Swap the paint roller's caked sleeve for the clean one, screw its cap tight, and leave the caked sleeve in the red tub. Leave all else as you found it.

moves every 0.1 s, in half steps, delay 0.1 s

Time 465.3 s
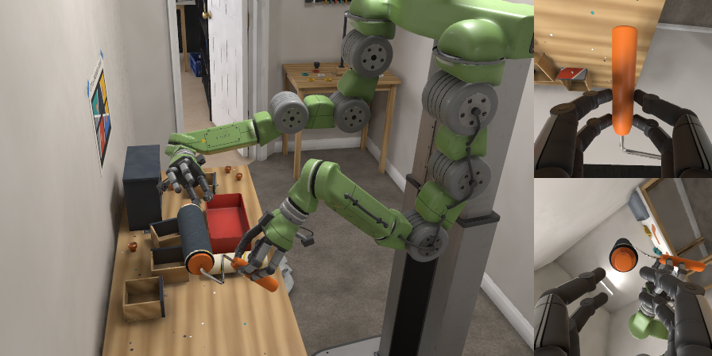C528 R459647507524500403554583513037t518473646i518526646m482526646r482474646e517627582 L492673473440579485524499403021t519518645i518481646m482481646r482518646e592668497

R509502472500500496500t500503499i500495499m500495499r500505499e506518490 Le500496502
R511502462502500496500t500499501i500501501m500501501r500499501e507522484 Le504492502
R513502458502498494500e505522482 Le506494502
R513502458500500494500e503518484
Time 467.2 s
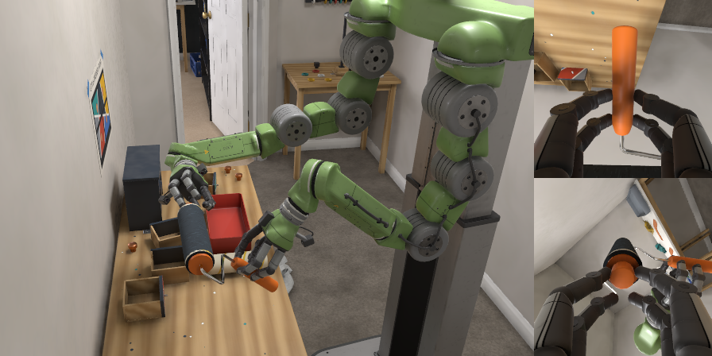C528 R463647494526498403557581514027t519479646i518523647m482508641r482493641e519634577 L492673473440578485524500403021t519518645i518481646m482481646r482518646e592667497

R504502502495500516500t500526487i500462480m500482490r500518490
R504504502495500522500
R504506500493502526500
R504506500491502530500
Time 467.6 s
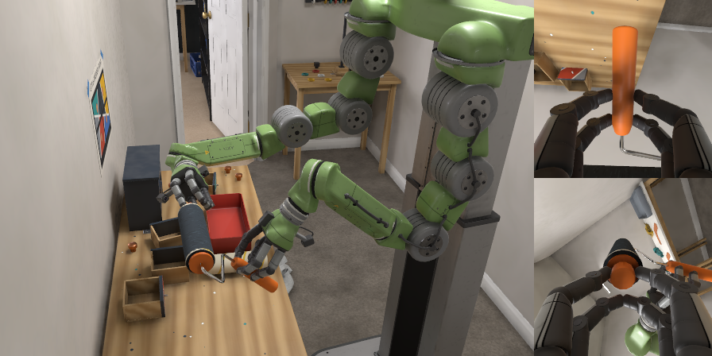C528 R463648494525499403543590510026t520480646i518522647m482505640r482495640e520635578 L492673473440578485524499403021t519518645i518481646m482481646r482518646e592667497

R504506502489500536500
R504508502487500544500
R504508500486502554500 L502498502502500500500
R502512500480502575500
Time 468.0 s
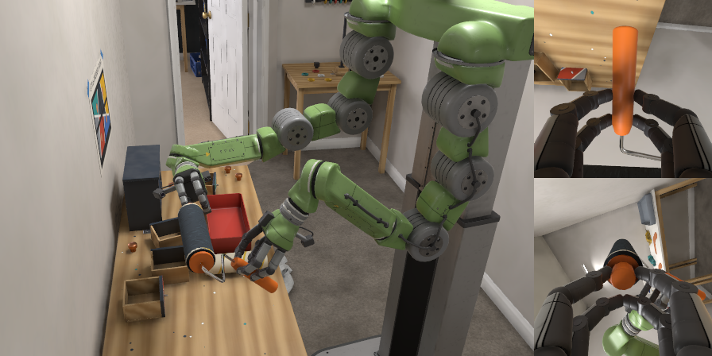C528 R463649495525499403511599502025t520481646i518522647m482505640r482495640e520638578 L492673473440579485524499403021t519518645i518481646m482481646r482518646e592667497

R502516500473502597500
R498518500471502607500
R496516498471502607500
R494514498471502607500 Lt500477490i500535482m500537479
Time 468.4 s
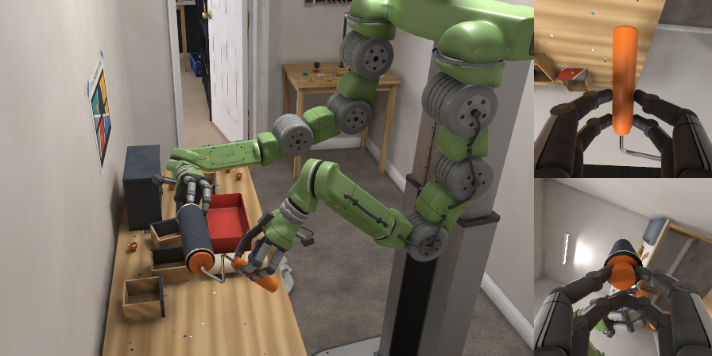C528 R462652494525499403448584485025t520481646i518522647m482505640r482495640e520642578 L492673473440579485524500403021t519518645i518481646m482481646r482518646e592667497

R492510496471500607500
R488508496472500609500
R488506496472502609500
R488502496471502607500
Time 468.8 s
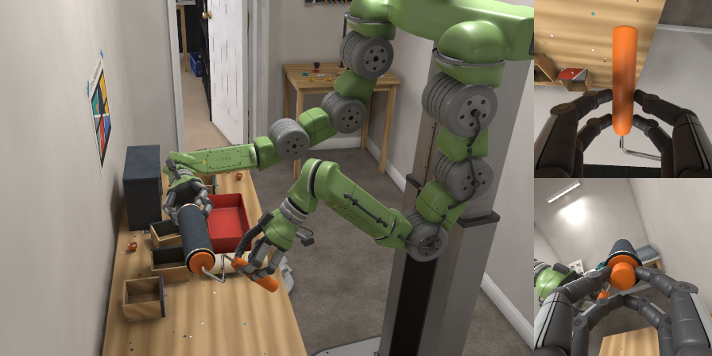C528 R460654494525499403404516475026t520481646i518522647m482505640r482495640e517645577 L492673473440579485524499403021t519518645i518481646m482481646r482518646e592667497

R488498496471500607500
R488494498472500609500
R490492498472500609500
R492488498474500609500
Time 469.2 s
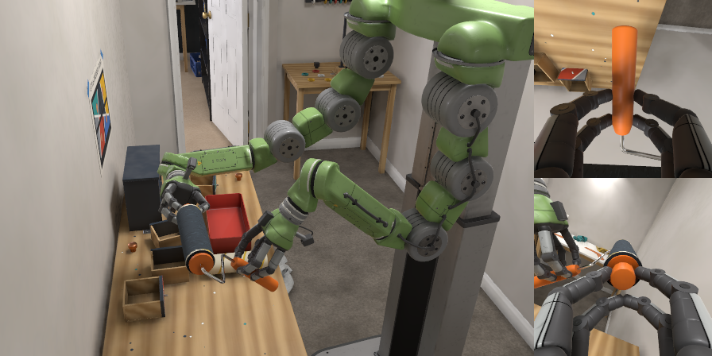C528 R456653493525498403425437482026t520481646i518522647m482505640r482495640e514645576 L492673473440579485524500403021t519518645i518481646m482481646r482518646e592667497

R494486500474502609500
R496484502471502607500
R500482502472500609500
R502482502473500607500
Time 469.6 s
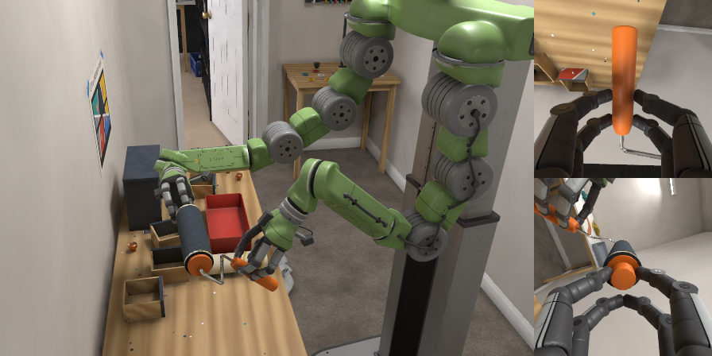C528 R455650492525498403505400504026t520481646i518522647m482505640r482495640e513646576 L492673473440579485524500403021t519518645i518481646m482481646r482518646e591667497

R506484504473502607500
R510486504472502609500
R512486506472502609500
R514490506471502607500
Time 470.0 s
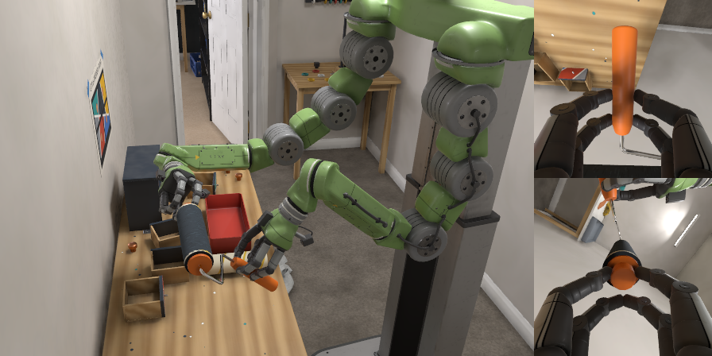C528 R456647493525498403569430519026t520481646i518522647m482505640r482495640e515648576 L492673473440579485524500403021t519518645i518481646m482481646r482518646e591667497

R514492506473502599500
R510496504484500563500
hold
R502500502498500504500
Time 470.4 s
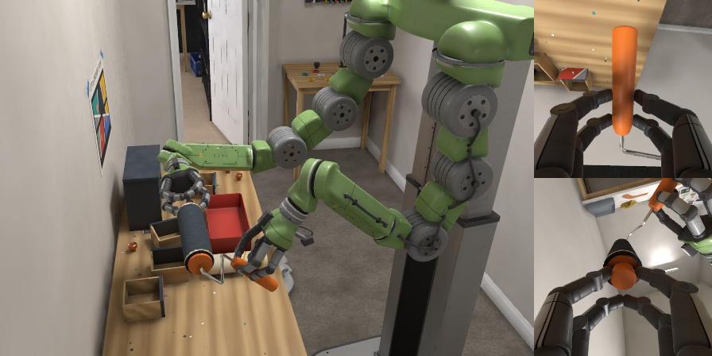C528 R459646493526499403595483526025t520481645i518523647m482505640r482495640e516650577 L492673473440579485524500403021t519518645i518481646m482481646r482518646e592667497

hold
hold
R500498502502500498500t499524489
R498498502502502496500t499517493i500471487m500491496r500509496
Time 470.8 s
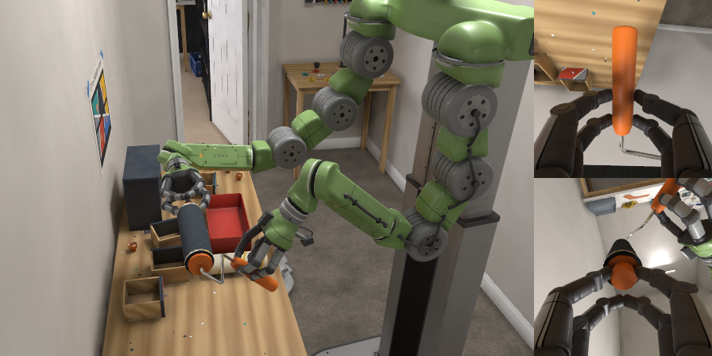C528 R458646493526499403595482526025t520481645i518523647m482505640r482495640e516650577 L492673473440579486524500403021t519518645i518481646m482481646r482518646e592667497

R496498502504502490500t499503498i500489495m500508503r500492503
R494498502507500478500t499493501i500503499m500521506r500479506 L504502500
R490500502516500443500t499491501i500505499m500521505r500479505
R486506500525500409500t499491501i500506500
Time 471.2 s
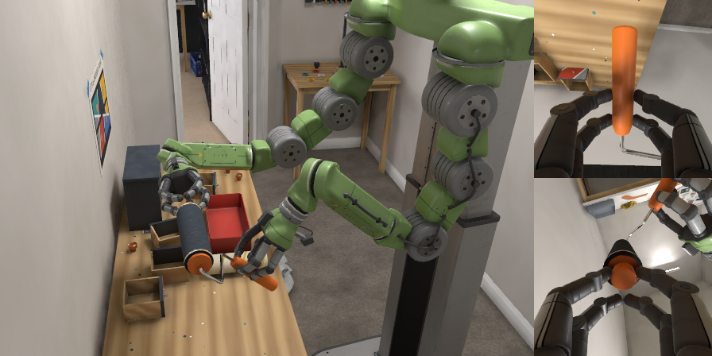C528 R457645493525499403592468524029t519478646i518523646m482517645r482483645e515648577 L492673473440579486524500403021t519518645i518481646m482481646r482518646e592667497

R490514496529500393500t500496500
R492514496528500389500i500501501e488480496
R496516498528500389500t500501501m500501501r500499501e490480496 Le500502500
R498518500528500391500t500501500i500499500
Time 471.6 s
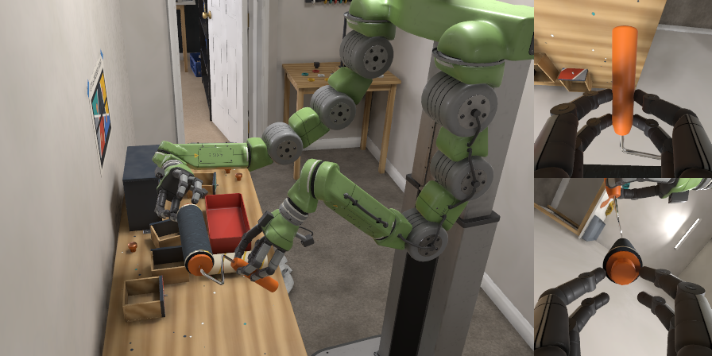C528 R454647493525499403539408511041t519472646i518528647m482527646r482473646e512644576 L492673473440579485524500403021t519518645i518481646m482481646r482518646e592667497

R502520502528500389500t500501500
R504516502528498389500
R510518502528498389500
R512514504528500391500
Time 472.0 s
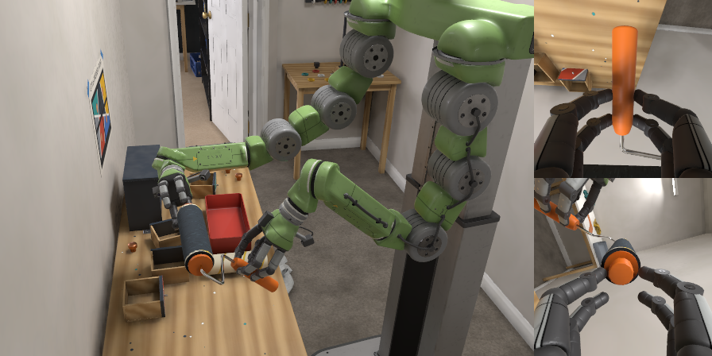C528 R454652493525499403457410489039t518473646i518527646m482528647r482472647e512643576 L492673473440579485524500403021t519518645i518481646m482481646r482518646e592667497

R516514503528500389500
R516510505528500389500
R518506505528498389500
R520502505528498389500
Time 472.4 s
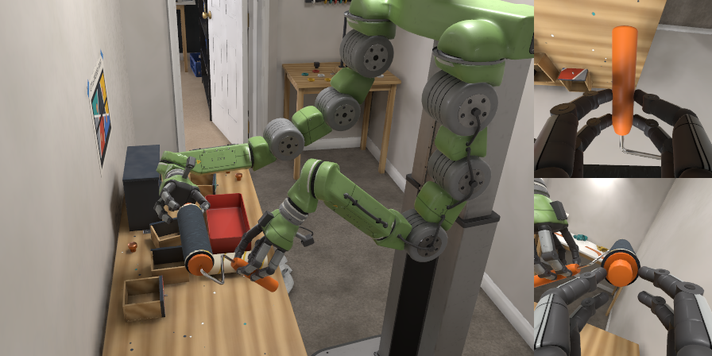C528 R458654494525499403404486475039t518473646i518527646m482528647r482472647e515643577 L492673473440579485524500403021t519518645i518481646m482481646r482518646e592667497

R520498505528500391500
R518496505528500389500
R516492503528498389500
R514488504528498389500
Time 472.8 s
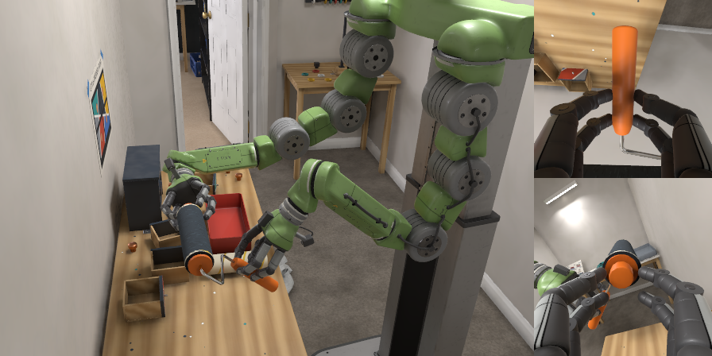C528 R461653495525500403421558479039t518473646i518527646m482528647r482472647e519642578 L492673473440579485524500403021t519518645i518481646m482481646r482518646e592667497

R512486504528500389500
R508484504528500389500
R506482502528498389500
R502484502527498397500
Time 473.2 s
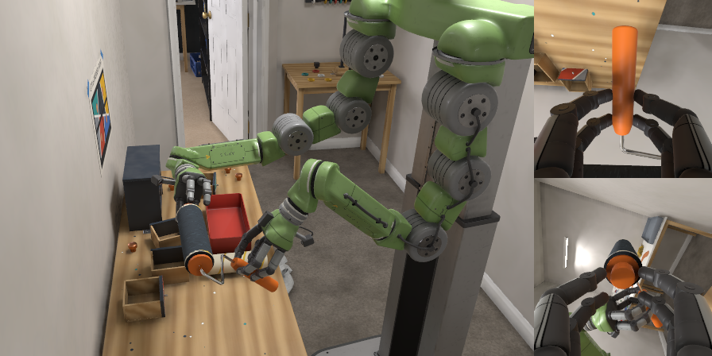C528 R463650495525499403492600497039t518473646i518527646m482528647r482472647e520638578 L492673473440579485524500403021t519518645i518481646m482481646r482518646e592667497

R500490500516500437500
R502496500505500478500
hold
hold
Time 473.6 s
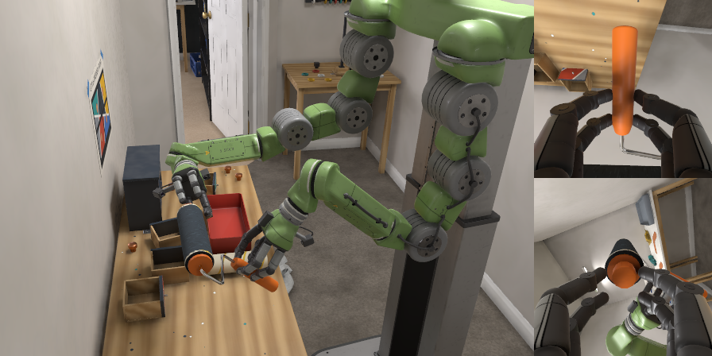C528 R463648495525499403531595507039t518473646i518527646m482528647r482472647e520636578 L492673473440579485524500403021t519518645i518481646m482481646r482518646e592667497

R502502500t500502500i500498500m500497500r500503500
R504504500t500508500i500492500m500491500r500509500
R506504500498500502500t500512500i500488500m500487500r500513500
Rt500512500i500488500m500489500r500511500 Lm501537478r501465480
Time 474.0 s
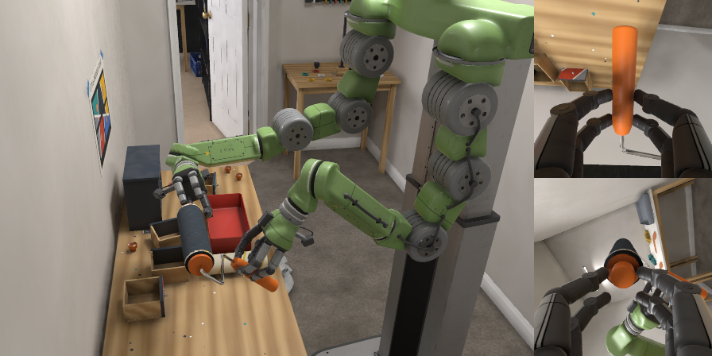C528 R463649495525499403530595507027t518479647i518522647m482520647r482480647e520637578 L492673473440579485524500403021t519518645i518481646m482481646r482518646e592667497

R504502500498500504500t500506497i500491496m500491496r500509496
R504504500496500514500t500516492i500476489m500480489r500520489
R504510500488500550500t500524487i500466481m500472483r500528483
R502516500477502589500t500525487i500466481
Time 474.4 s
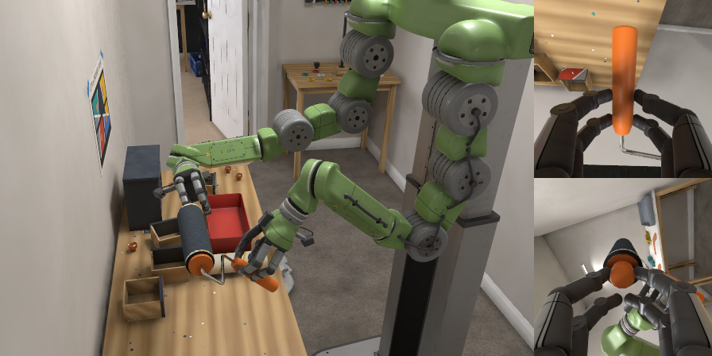C528 R463649495525499403513599502023t519480646i518519646m482505641r482495641e520638578 L492673473440579485524500403021t519518645i518482646m482481646r482518646e592667497

R500518500471502607500t500527487i500463480m500478487r500522487
R498516500472502611500
R494516500472502611500
R492514498472500611500
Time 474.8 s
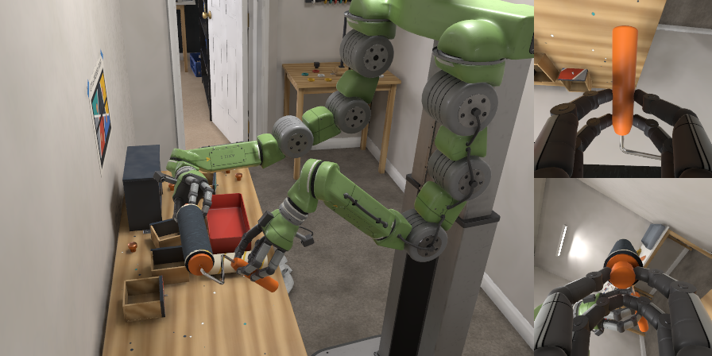C528 R462653494525499403436575483022t519481646i518519646m482505641r482495641e520643578 L492673473440579485524500403021t519518645i518482646m482481646r482518646e592667497

R490510496472500611500
R488508496472502611500
R486504496470502613500
R486500496472502613500
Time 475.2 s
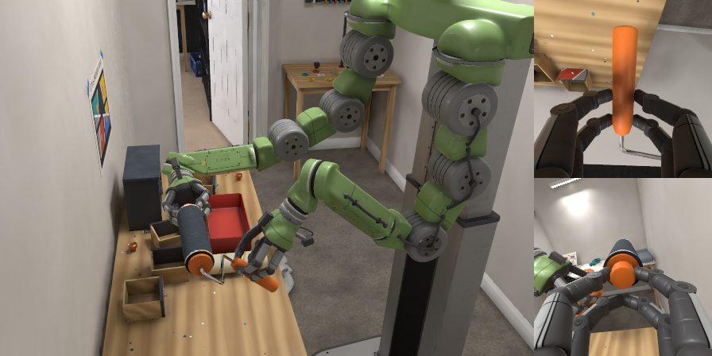C528 R459654493525499403404487475022t519481646i518519646m482505641r482495641e516645577 L492673473440579485524500403021t519518645i518482646m482481646r482518646e592667497

R486496496472502611500
R488492496472500611500
R490488498472500611500
R492486498472502611500
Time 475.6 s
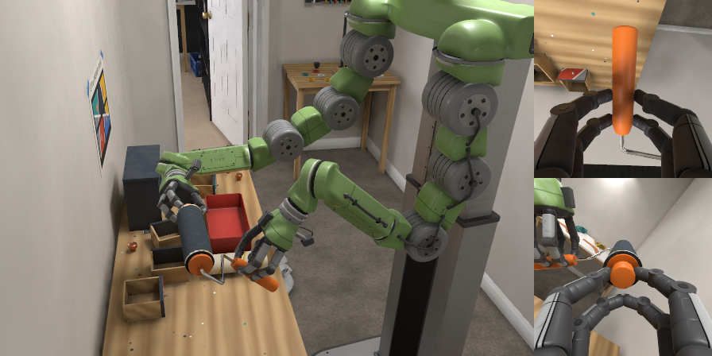C528 R456653493526499403439423485022t519481646i518519646m482505641r482495641e513644576 L492673473441579485524500403021t519518645i518481646m482481646r482518646e591667497

R496486500472502611500
R500484500472502613500
R502484502472502611500
R506484502470500611500
